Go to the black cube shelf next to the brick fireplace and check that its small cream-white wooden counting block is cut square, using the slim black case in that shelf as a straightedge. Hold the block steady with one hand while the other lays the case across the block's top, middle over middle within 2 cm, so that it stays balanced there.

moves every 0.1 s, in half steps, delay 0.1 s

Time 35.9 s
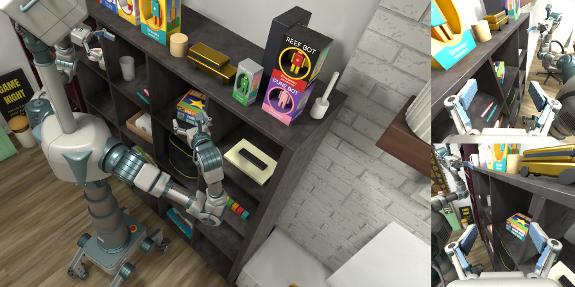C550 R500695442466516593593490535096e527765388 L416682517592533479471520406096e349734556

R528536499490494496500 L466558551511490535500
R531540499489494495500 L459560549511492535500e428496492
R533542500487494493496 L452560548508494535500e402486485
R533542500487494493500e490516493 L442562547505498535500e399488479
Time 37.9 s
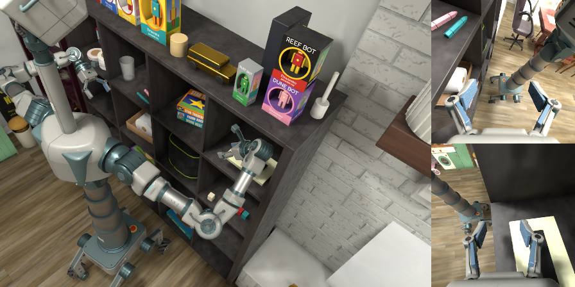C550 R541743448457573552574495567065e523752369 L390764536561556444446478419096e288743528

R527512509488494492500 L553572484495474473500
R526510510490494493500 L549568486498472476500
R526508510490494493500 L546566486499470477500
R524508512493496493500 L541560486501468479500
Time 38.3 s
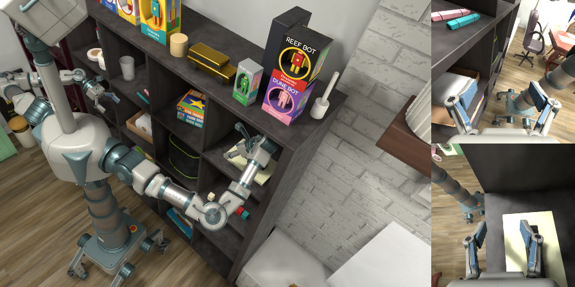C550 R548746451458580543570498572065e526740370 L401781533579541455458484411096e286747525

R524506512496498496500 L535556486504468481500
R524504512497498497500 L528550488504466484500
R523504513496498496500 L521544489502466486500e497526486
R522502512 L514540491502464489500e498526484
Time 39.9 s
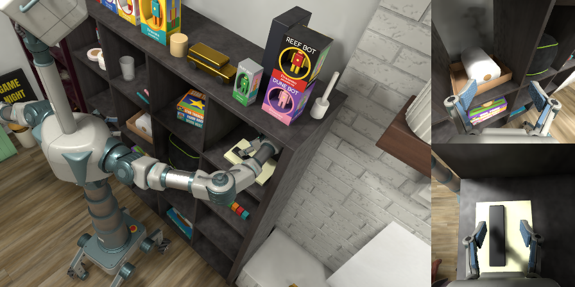C550 R564751459460584536567500574065e530714383 L405809528590527534536497407096e280771502

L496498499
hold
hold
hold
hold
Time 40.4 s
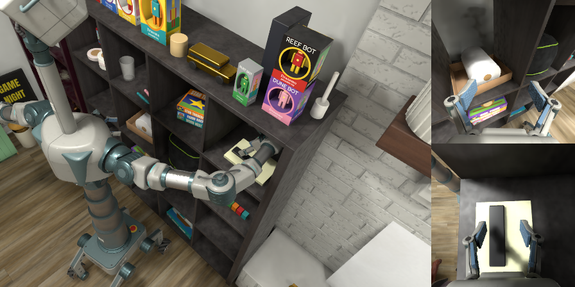C550 R564751459460584536567500574065e530714383 L405809528590527534536497407096e280771502

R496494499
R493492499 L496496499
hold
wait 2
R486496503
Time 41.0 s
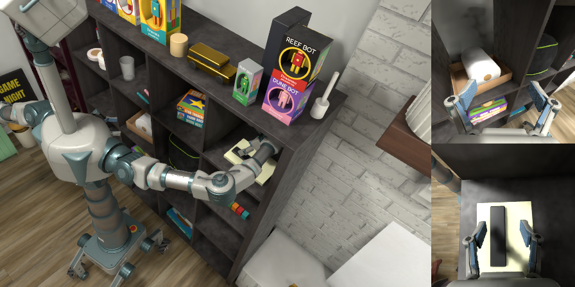C550 R563750459460584536567500574065e530714382 L405809528590527534536497407096e280771502

R475498506501500501488
R466502510506502505500
R462506511509502508500
R471514508506502505500
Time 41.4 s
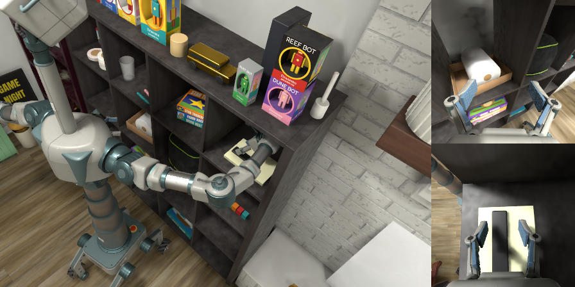C550 R559751461458583537567500574054e529716380 L405809528590527534536497407096e280771502

R483522503
R492518500501500501500
R496512499
R496506499
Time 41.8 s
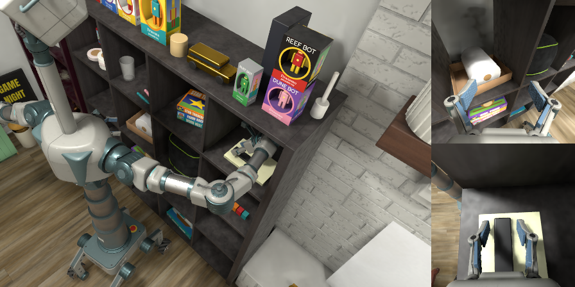C550 R555755462456581540568500574053e529721378 L405809528590528534536497407096e280771502

hold
hold
R499494499500500500460
R499496499500500500460
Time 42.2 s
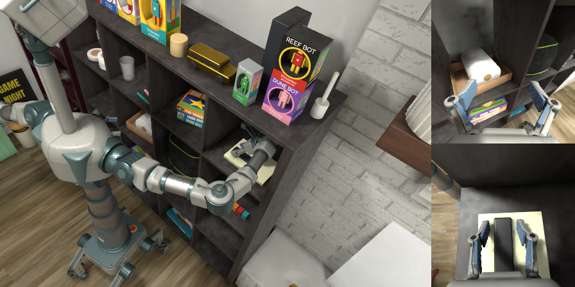C550 R555757462456580540568500574053e529721378 L405809528590527534536497407096e280771502

R496496499500500500460
R496496499501500499460
hold
hold
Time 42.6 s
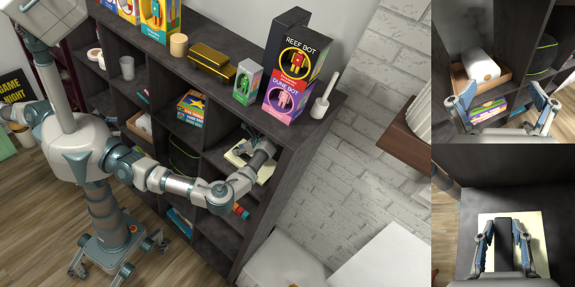C550 R555756462456580540568500574036e529721378 L405809528590528534536497407096e280771502

hold
hold
R496484499
R491474497
R478472491
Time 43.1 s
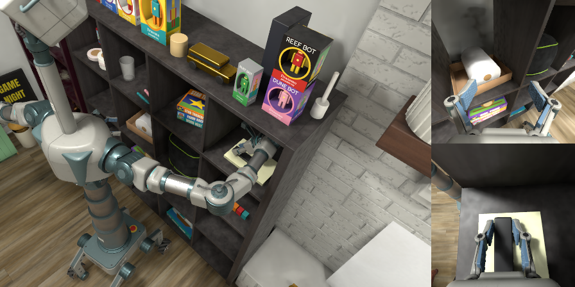C550 R555755462456580541568499574036e529721378 L405809528590528534536497407096e280771502

R463476479
R447482466
R434486460499500501500
R422488454499500501500
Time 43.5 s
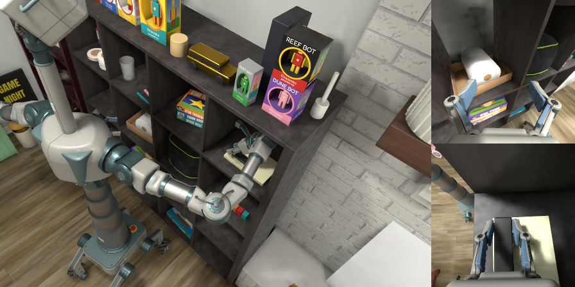C550 R547751456457581541568499573036e528731373 L405809528590527534536497407096e280771502

R418490450500500500500
R418490450e473584483
R418490450500500500500e468550470
R425490454500500500500e468528464
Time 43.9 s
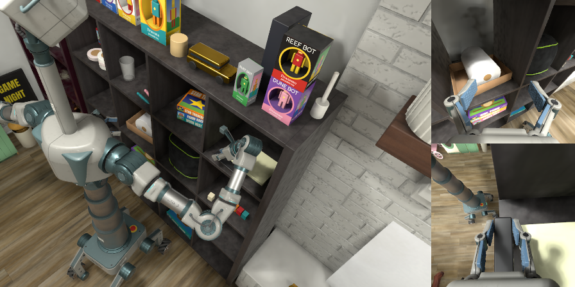C550 R531750446458580542569498572036e523754369 L405809528590528534536497407096e280771502

R435490461500500500500e469516463
R451492470e476506470
R464494480e482500475
R480496489
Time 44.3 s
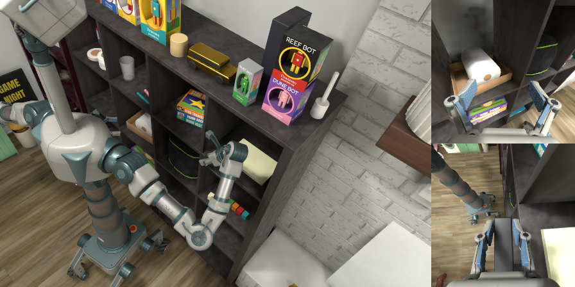C550 R519749439459580543569497572036e517758362 L405809528590527534536497407096e280771502

hold
hold
hold
hold
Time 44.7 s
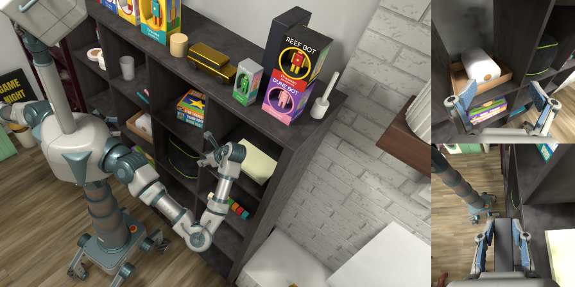C550 R518749438458580543569498572036e516758360 L405809528590527534536497407096e280771502

B498495500
B495485500
B492474500
B489464500
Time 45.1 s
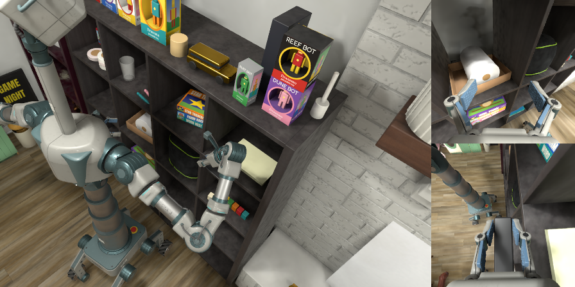C550 R518748436459581542569497572036e517758358 L406809526590527534536496407096e282771500

B486455500
B483448500
B482443501
B480439501
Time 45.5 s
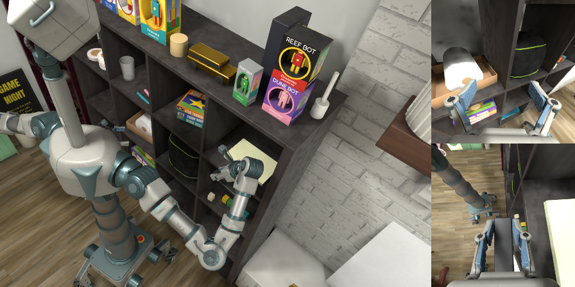C550 R534748419458580542569498572036e530759344 L421809509590527534536497407096e295771487

B479437500
B479436500
B480437500
B481440500
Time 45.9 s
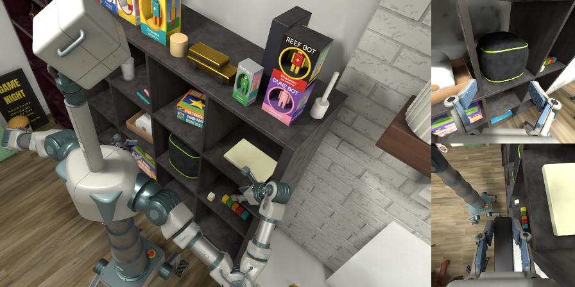C550 R553749397458580543569497572036e549758323 L441809487590527534536497407096e314771465

B482445500
L496498502499500499500 B484451500
B487459500
B490467500
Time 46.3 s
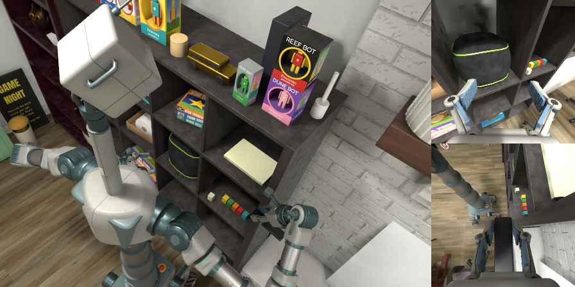C550 R570749379458580543569498572036e566758304 L457809469590528534536497407096e330771445

B492477500
B496488500
hold
hold
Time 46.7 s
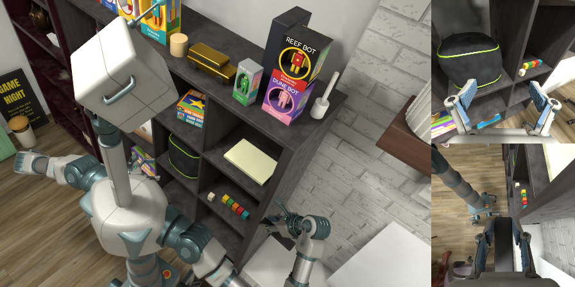C550 R576749372458580543569498572036e573757296 L463808462590528534536497407096e337770436

hold
hold
hold
hold
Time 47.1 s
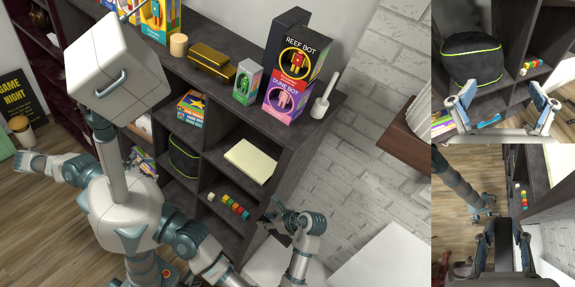C550 R574748374459581542569497573036e573758296 L461809464590527534536496407096e337771437

hold
hold
hold
hold
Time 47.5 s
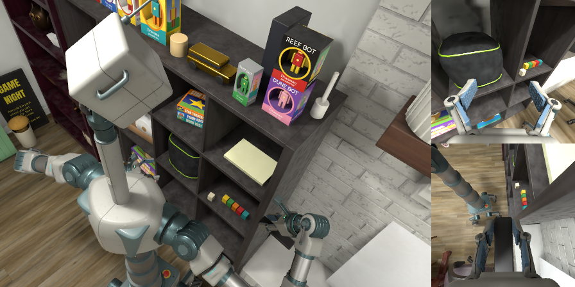C550 R576749373458580543569498572036e573758295 L463809463590527534536497407096e338771437

R488516507500502500500 L499500499500500500469
R481540518500506500500 L504502498
R477558525500508500500 L510506495
R474568531500510500500 L515508492
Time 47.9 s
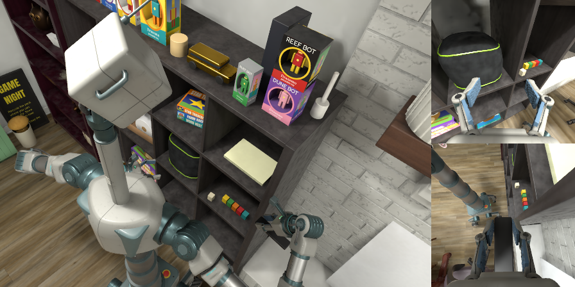C550 R573755376459580543571498571036e571761295 L463809462590528534536497407077e338772438

R471578533500510500500 L521512492500498500500
R469584536500512500500e468530484 L527514492499496501500
R467586538501512499500e468526484 L529514492497492503500
R469584539501512499500 L529514492496488504500
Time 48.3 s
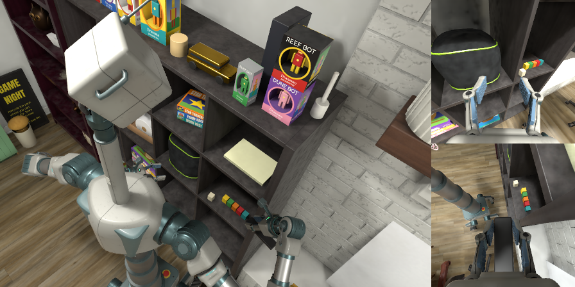C550 R567773383462580546576499565036e566767292 L469813461589528536539496408065e342778438

R469584539503512500500 L532518492496482507500
R469582542503514500500 L534520490493476510500
R473572541500514500500 L531520490493472510500
R477562536500512500500 L529518489493470510500
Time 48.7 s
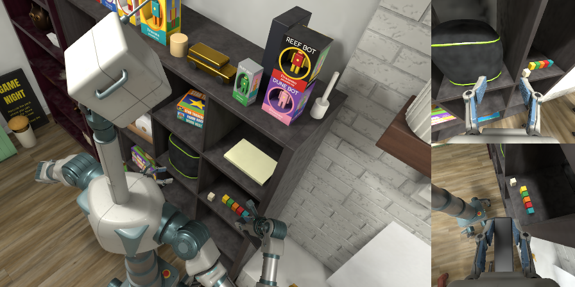C550 R561791392466579550581498558036e561772291 L476817459581535548552496415065e352790437

R480552536500512500500 L531522485495468509500
R480548536499512499500 L536524479496466507500
R480546536499510499500 L546532472500466506500
R480544536499510499500 L556540467503468503500
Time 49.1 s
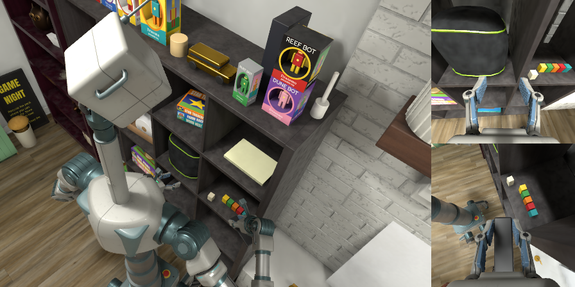C550 R556803400470580552586499552036e562774293 L484823456565541564571497430065e368806426

R483540533499508499500e515510525 L557540463504476501500
R484534529499506499500e512512522 L550534467504484498500
R485524522 L536528473503492500500
R486516517500502500500 L523520481500496500500
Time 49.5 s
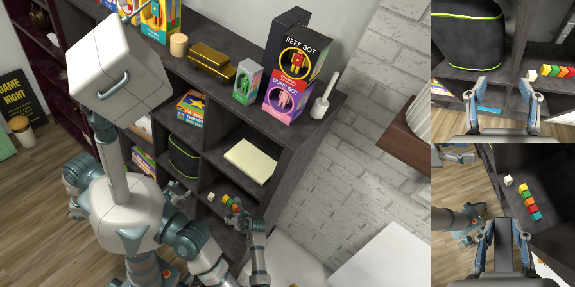C550 R553812407472581552588500547036e565777298 L496831449553539575582500442065e387816411

R490508510 L510510490
hold
hold
L497496500
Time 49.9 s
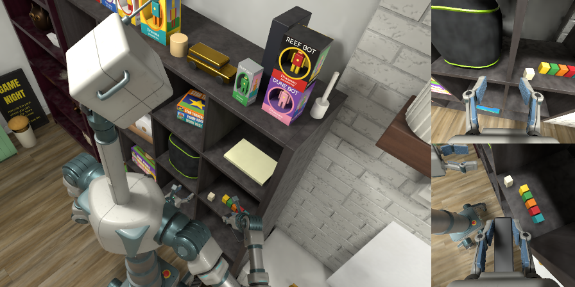C550 R552814409472580553588500547036e565779301 L499834447552539576582500443065e391817408

hold
hold
R499496499
R501498499
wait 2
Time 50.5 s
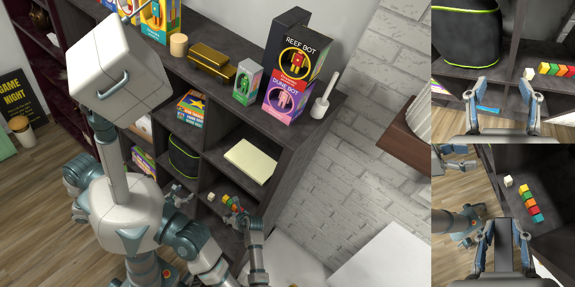C550 R552814409472580553588500547036e565779301 L499833447552540575582500443065e391817408

hold
L513508495
L529518489
L543524486
R499496499 L550530484501502499500
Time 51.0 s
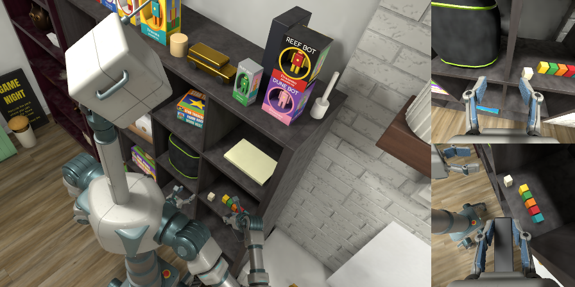C550 R552814409472581553588500547036e565779301 L502836446552539576582500443065e394818407

L556536481
L560538480500502500500
L556532481
L545526484
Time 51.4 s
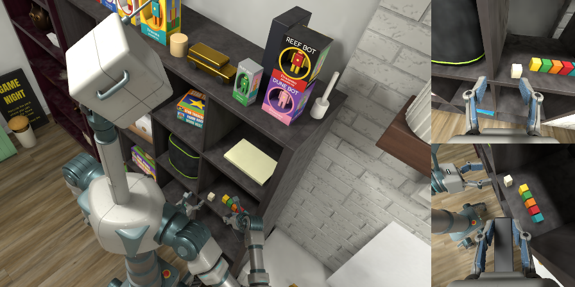C550 R553814409472581553588500547036e565779300 L515844443553538576582500443065e406819405

L534520488
L522514491
L510506495
hold
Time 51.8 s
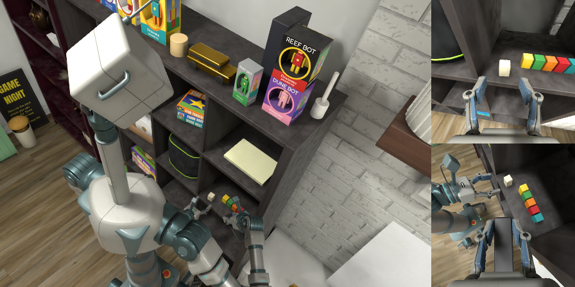C550 R553814408472580553588500547036e565779300 L523849441553539576582500442065e415819404

hold
hold
L505504510500500500483
L512512519500502500500
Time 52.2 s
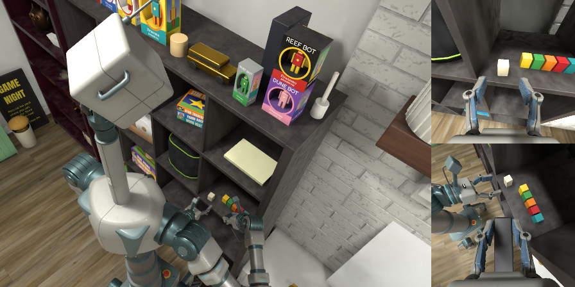C550 R553814409472580553588500547036e565779300 L523849440553539575582500442065e415819404

L519514529
L522516535
L522512532
L518508528
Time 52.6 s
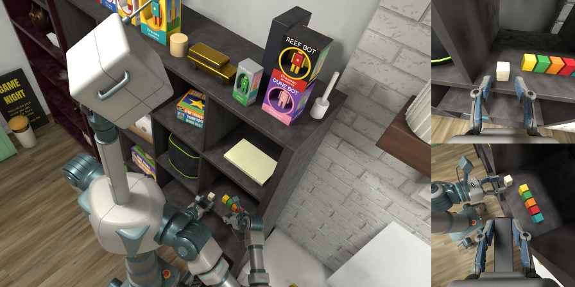C550 R553814409472580553588500547036e565779300 L527853446554539575581500442048e420818407

L513502521
L509500514
L503498506
L499498501
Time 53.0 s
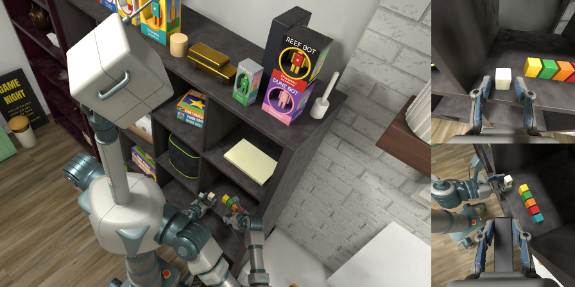C550 R553814409472580553588500547036e565779300 L531854451554539575581500442048e424817410

hold
L497498500500500500460
L497496500500500500460
L497496500500500500460
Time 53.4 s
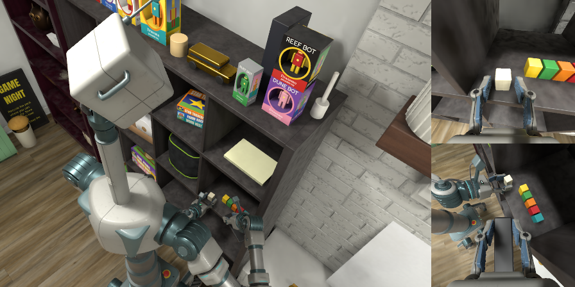C550 R553814409472580553588500547036e565779300 L531855452554539575581500442044e424817410

L497496500500500500471
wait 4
L499496499
hold
hold
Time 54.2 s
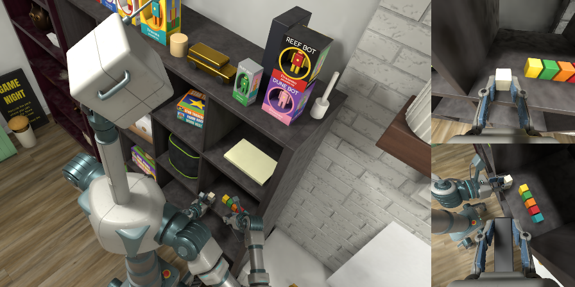C550 R553814409472580553588500547036e565779300 L531854452554539575581500442028e424817410

hold
R493504507 L501494496500508500500
R489512515 L504490493500516500500
R488518519 L507488490500522500500
R487520520 L509488484499526499500
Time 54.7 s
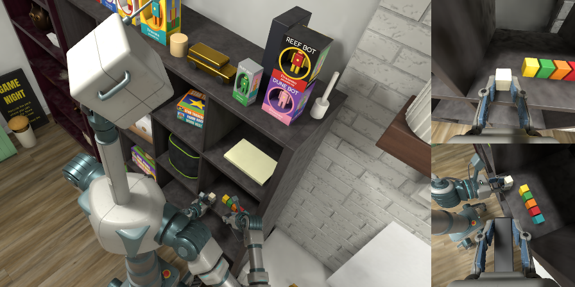C550 R552816410472581552588500547036e565780302 L532854451558539572578501437028e422817412

R485524525 L513492480500530500500
R484530529500498500500 L515498478501532499500
R481536535 L512504481501532499500
R479542540 L508506488500528500500
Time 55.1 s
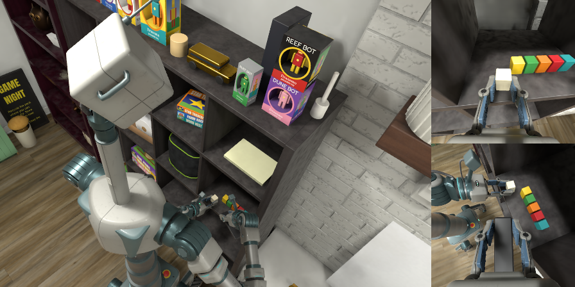C550 R549822415472580552588500547036e564786308 L535853447571539558563500422028e418817418

R477544542 L504504493499520499500
R479540537 L500500497499510499500
R481532529
R487522520500498500500 L499498499
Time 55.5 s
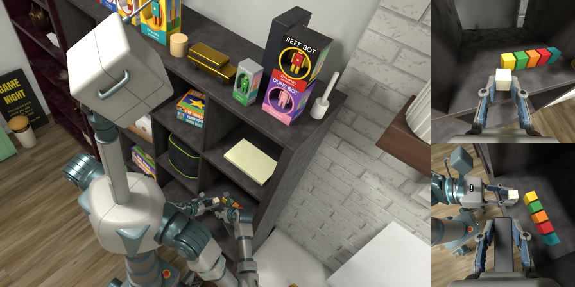C550 R545832424472580552588500548036e560795316 L537855445579539547551499414028e416817424

R492510509
hold
hold
hold
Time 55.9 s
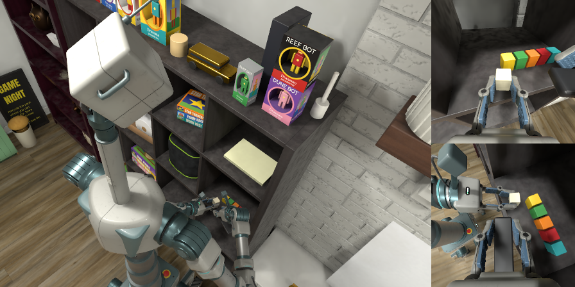C550 R544835427471580552588500548036e558797319 L537855445579539546551500414028e416816424

R492496520
R487496543
R482498563500498500500
R481498573
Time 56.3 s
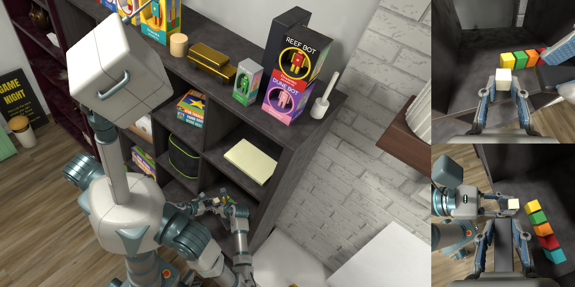C550 R542835433471580552587500549036e558799324 L537855445579539547551500414028e416816424

R479496581501498499500
R477496586500496497500
R477498577e480518583
R481500564
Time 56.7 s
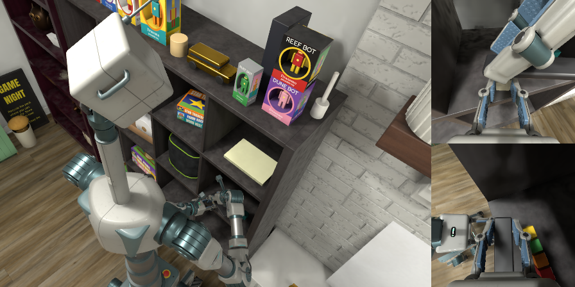C550 R538835451470581551586500551036e555804342 L537855445579539547551500414028e416817424

R486510544
R492520526
R496524510
R497522500
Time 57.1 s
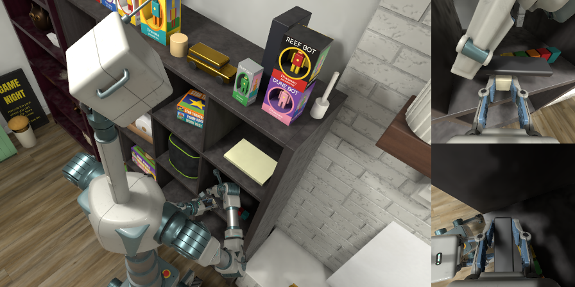C550 R536839460470581551586500551036e552806352 L537855445579539547551499414028e416816424

R497514497
R497508497
hold
hold
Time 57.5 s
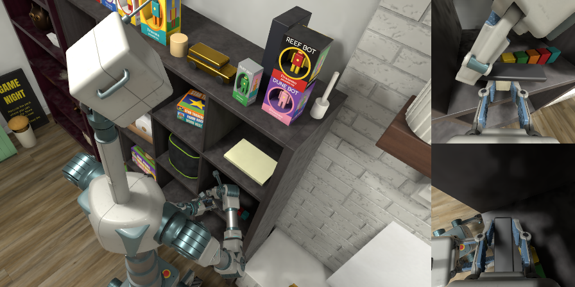C550 R536842460470581551586500551036e551807352 L537855445579539547551500414028e416816423

R499498499
R500496500501500501518
hold
hold
hold
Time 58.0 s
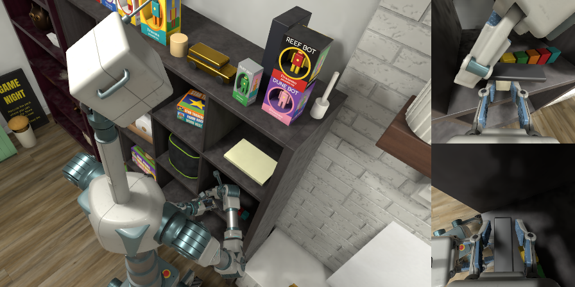C550 R536842460470580551586500551054e551807352 L537855445579539547551500414028e416816424

R497494500
R497490500
R497484500
R497476500
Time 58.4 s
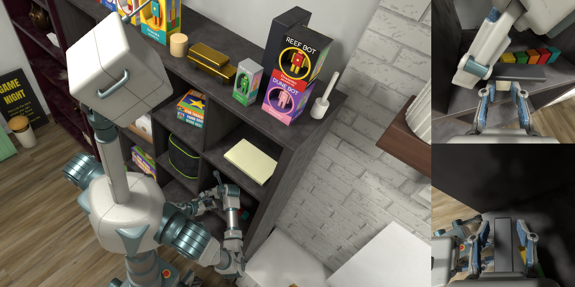C550 R536841460470580551586500551054e551807352 L537855445579539547551500414028e416816424

R499470499
R499474499
R497480500 L497496500500500500520
R497488500
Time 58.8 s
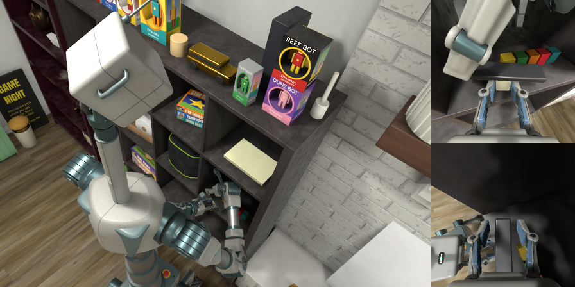C550 R536836460470580551586500551054e552806352 L537855445579539547551500414028e416816424

R497492500
hold
R496496499 L496498499
R493496493 L487496493
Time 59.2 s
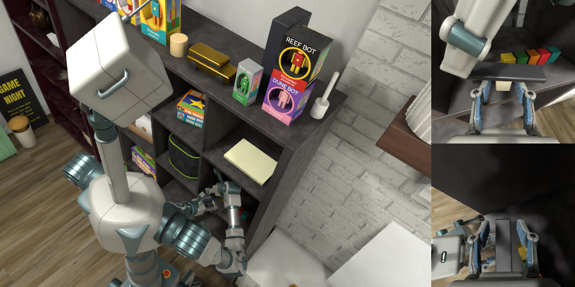C550 R536835460470580551586500551054e553806353 L537855445579539547551500414048e416816424

R490496488 L476496488
R485496478 L463496481
R479498470 L453494478
R473496461 L438492475
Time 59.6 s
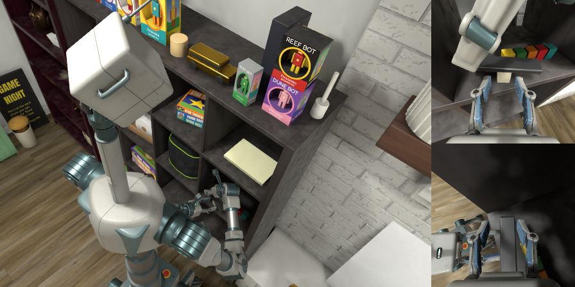C550 R534835456470580551586500551054e552806350 L531854443579539546551500414048e411817423

R469496454499500499510e487508461 L427490476501500499512
R461496448 L419488479
R458496442500500500538 L413486479500500500540
R455496436 L410486482500500500539
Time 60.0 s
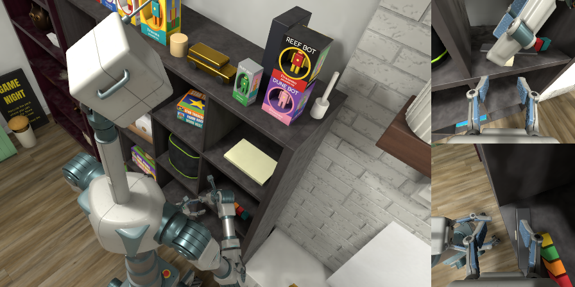C550 R527835446470581551586500551067e550807341 L515852437579539546550500414065e397817421

R457496435 L412484486
R460496440500500500500 L420484491
R464496450 L431486495
R472496460 L448490497
